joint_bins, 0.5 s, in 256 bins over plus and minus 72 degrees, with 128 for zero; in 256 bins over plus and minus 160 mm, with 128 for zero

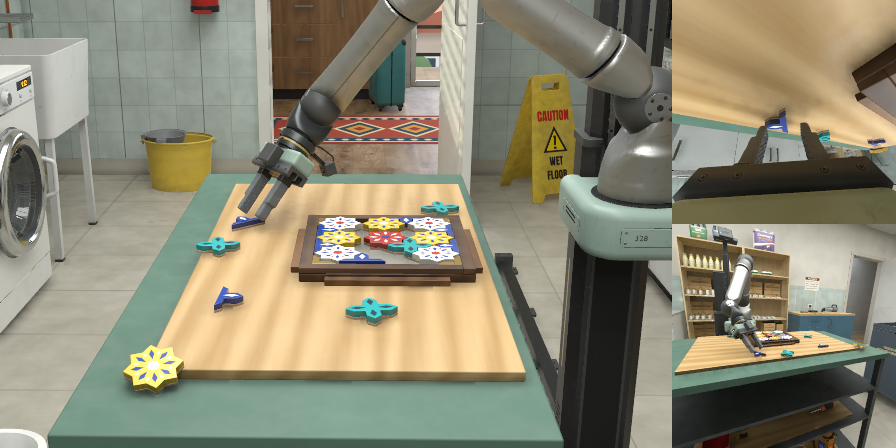R joints 89 50 -18 93 87 43 62, 16 -669 45, 42 -52 -74, 77 63 0, 46. Torso joints 510. Camera 1588 -478 529, -95 -3 -31, -3 100 -1

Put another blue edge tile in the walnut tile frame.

117 129 115 118 101 131 162 114 128
